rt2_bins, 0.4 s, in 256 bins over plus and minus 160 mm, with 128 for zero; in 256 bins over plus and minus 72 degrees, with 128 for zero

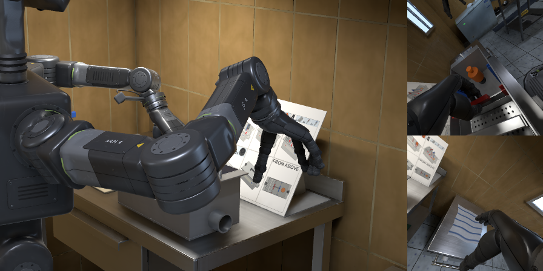R 428 -334 274, 0 0 -100, 100 0 0, 96, tips 15 -12 123, 21 106 124, 4 106 125, -13 107 122, -28 104 102. L 430 176 141, 0 1 -100, -27 96 1, 6, tips 15 -33 125, 26 -53 125, 6 -56 125, -10 -43 56, -22 -42 51. Base. Camera -317 -1337 723, 47 83 -29, 87 -49 1

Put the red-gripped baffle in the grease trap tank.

0 128 128 128 128 128 128 0 128 128 128 128 128 128 128 128 128 128 128 128 128 128 128 128 128 131 128 128 128 229 125 147 135 133 114 134 128 120 131 128 128 128 128 128 128 128 128 128
